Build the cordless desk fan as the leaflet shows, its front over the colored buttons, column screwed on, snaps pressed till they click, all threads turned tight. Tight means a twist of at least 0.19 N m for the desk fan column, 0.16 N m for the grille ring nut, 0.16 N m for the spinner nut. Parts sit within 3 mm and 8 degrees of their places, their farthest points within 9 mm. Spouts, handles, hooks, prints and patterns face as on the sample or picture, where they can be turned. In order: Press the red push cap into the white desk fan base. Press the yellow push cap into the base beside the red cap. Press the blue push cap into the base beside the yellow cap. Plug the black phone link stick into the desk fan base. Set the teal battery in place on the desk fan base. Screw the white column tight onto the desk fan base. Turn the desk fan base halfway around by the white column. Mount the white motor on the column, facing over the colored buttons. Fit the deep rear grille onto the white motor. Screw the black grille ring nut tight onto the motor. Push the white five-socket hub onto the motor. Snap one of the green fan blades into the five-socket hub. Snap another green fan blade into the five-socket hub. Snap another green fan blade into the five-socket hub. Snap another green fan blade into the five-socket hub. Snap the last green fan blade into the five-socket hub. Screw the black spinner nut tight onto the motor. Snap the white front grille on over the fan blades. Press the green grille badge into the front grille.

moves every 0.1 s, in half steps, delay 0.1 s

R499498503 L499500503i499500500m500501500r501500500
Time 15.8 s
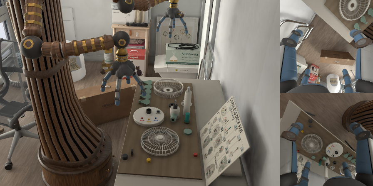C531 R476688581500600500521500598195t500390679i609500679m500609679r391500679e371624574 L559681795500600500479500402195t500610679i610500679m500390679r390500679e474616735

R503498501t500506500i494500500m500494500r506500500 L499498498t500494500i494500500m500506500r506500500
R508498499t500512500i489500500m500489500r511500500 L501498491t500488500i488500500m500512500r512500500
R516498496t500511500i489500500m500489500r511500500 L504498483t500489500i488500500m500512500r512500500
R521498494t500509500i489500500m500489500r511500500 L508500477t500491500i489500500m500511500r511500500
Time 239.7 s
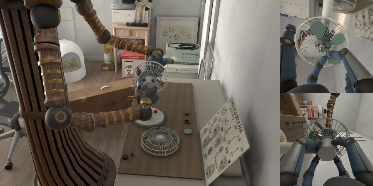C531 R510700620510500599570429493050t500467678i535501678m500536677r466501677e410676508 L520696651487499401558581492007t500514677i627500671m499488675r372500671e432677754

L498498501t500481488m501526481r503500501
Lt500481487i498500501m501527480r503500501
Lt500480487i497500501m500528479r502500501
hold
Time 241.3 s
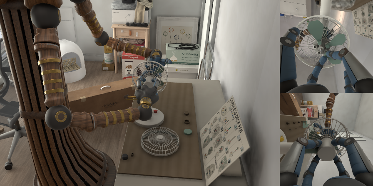C531 R510700620510500599570429493050t500467678i535500678m500536677r466500677e410676508 L519696648491496400562578492000t500508673i617500676m499490674r382500676e427680751

L497500488t500479484m501535469
hold
hold
hold
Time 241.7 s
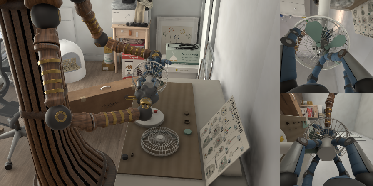C531 R510700620510500600570429493050t500467678i535500678m500536677r466501677e410676508 L519696647492496400562578492000t500503669i616500676m500488676r384500677e427681750

R498498509 L494496485t500485489i499500501m500538467r501500500
R500498516 L492496473e509502493
R500498523 L491496467
R500498529i453500470m500457474r544500472 L488498464t500490493m500538467
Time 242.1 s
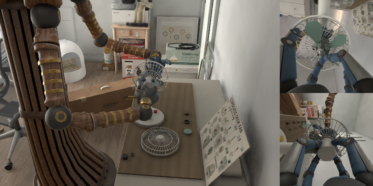C531 R510700621510500599570429493050t500467678i535500678m501536677r466501677e410677508 L518696644491497400562578492000t500498666i615500677m500489676r385500677e428681750

R501500527 L492500473t500492495i501500500m500535470r499500500
R500500529 L495500483
Lt500515513i530500480m501494504r470500480
R499500527 L494500485t500514511i529500481m501500501r471500481
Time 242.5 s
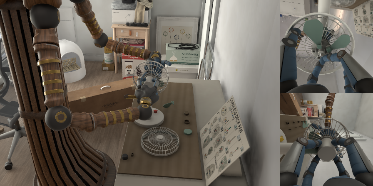C531 R511700620511501599571430493050t500467678i535500678m500536677r466500676e410677508 L518696643492497400562578492000t500499667i617500677m499489676r383500677e428681749

R497500518 L495500497t500503504i522500486m501518489r481500488
R495500505 L494500510t500492496i515500492m500535474r503500502
R496500501 L497502519t500492497i506500497m500533476r508500506
R499498496e507496496 L499502525t500494498i500499500m500530479r508500506e508490514
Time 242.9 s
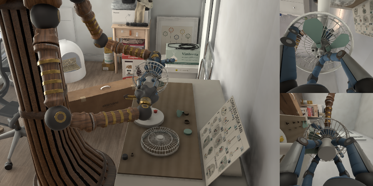C531 R510700620510500599570429493050t500467678i536500678m501536677r466501677e410677508 L519696644492495400562578492000t500499669i622500675m500489677r364500665e427682749

R499498496i452500469m499456472 L497502519t500497499i499500500m500526482r508500505
Li498500500r508500505
Lt500498500i497500501m500525483r508500505
Lt500500501i497500501m500523485r508500505
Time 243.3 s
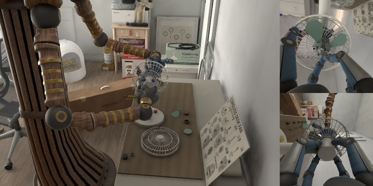C531 R510700620510501599570429493050t500467678i535500678m500536677r466501677e410676507 L519696647492496400562578492000t500499669i618500675m500488678r372500671e427681751

Lm500521486r509500505
Lt500514509i528500482m500499501r479500485
R497498497 Lt500513507i527500483m500503498r479500486
Li518500489r486500491
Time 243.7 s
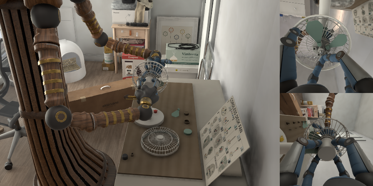C531 R510700620510500599570429493050t500467678i535500678m500536677r466501677e410676507 L519696647491496400562578492000t500504673i630500669m500488679r367500668e428680751

Lt500505503i509500492m500499501r493500494
Li505500496r496500496
R498498499 L497498505t500508502m500490502
L498498515t500511500m500488500
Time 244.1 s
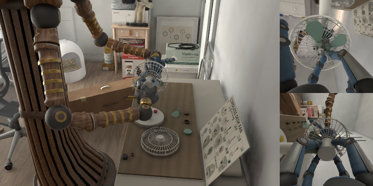C531 R510700620510500599570429493050t500467678i535500678m500536677r466501677e410676508 L519696647491496400562578492006t500513679i645500658m500488679r356500659e427680751

L503500534t500509500m500490500
L507504554502500501500e510484520
L525510558512504505500e533478522
L549520542526512509500e573474508
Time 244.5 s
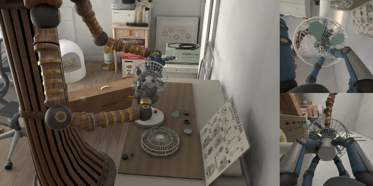C531 R510700620510500599570429493050t500467678i535500678m500536677r466501677e410676508 L521697657490500400561579494026t500523679i646500658m500477679r354500657e429678754

L564530521535518513500e608466499
L566532500537518514500
L563532486535518515500
Ri453499470r545500471 L557530482533518514500
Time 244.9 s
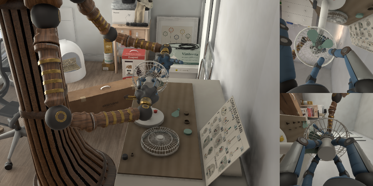C531 R510700620510500599570429493050t500467678i535500678m500536677r466500677e410676507 L535705659475523406552585507027t500523679i646500658m500477679r354500657e454668754

L557530480532516512500
L552532477533518507500e619432456
L546532472533518505500e615432443
L546532472533518505500
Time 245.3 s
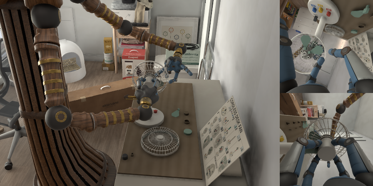C531 R510700620510500599570429493050t500467678i535500678m500536677r466501677e410676507 L547713655460541418547586520027t500523679i646500658m500477679r354500657e480653745

L544532471534520501500
L537534471534520497500
L536536471536520494500
L533538470537524490500
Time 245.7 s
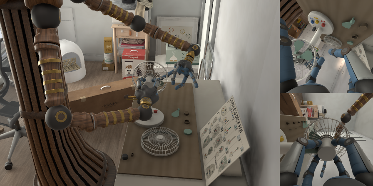C531 R510700620510500599570429493050t500467678i535500678m500536677r466501677e410676507 L555721651450557435550581531027t500523679i646500658m500477679r354500657e498642724

L532542466536538471500
L529548463535554455500
L520550467530570444500e528460430
L511548474525582441500e519466464
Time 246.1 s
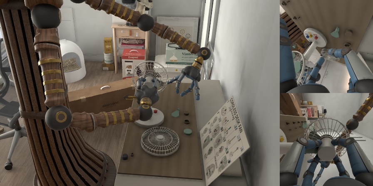C531 R510700620510500599570429493050t500467678i535500678m500536677r466501677e410676508 L562732644450581469577558528027t500523679i646500658m500477679r354500657e508633703

L500546485526590445500e514472477
L491546490527596455500e511480466
L487548499527590472500e506492446
L487550506525574487500e497506437
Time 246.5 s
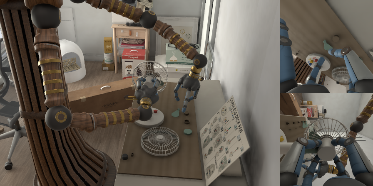C531 R510700620510500599570429493050t500467678i535500678m500536677r466501677e410676507 L563744643479597516591525468027t500523679i646500658m500477679r354500657e510629696

L490538507517542493500
R498498501 L491522507
L494508508
hold
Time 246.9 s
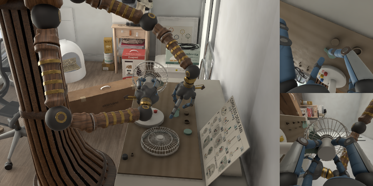C531 R510700620510500599570429493050t500467678i535500678m500536677r466501677e410676508 L562750644486595527584526453027t500523679i646500658m500477679r354500657e509630691

hold
hold
Rm501456472r546500470 L497506503500502500500
L496514507
